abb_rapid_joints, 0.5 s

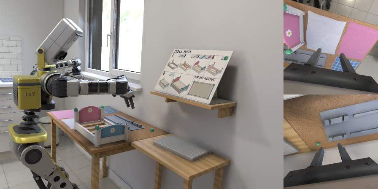R joints 90 18 -89 77 -110 79 -121, 585 -52 174, 40 2 -92, -4 100 0, 45. L joints 109 79 -92 124 -81 99 -133, 348 320 242, 9 0 -100, -1 100 0, 60. Torso joints 366. Base. Camera -316 -1362 547, 60 78 -18, 80 -60 6
T_ROB_R: MoveAbsJ [89.8,17.7,-88.6,77.3,-110.3,78.7,-121.0], vmax, fine, tool0;
T_ROB_R: g_MoveTo 45.2;
T_ROB_L: MoveAbsJ [109.4,79.0,-91.8,124.2,-80.7,98.6,-133.5], vmax, fine, tool0;
T_ROB_L: g_MoveTo 60.3;
Set_torso [366.0];
Set_base [0.0,0.0,0.0];

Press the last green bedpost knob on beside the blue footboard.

T_ROB_R: MoveAbsJ [86.4,22.4,-89.0,64.8,-111.7,67.1,-136.7], vmax, fine, tool0;
Set_base [0.2,0.0,0.0];
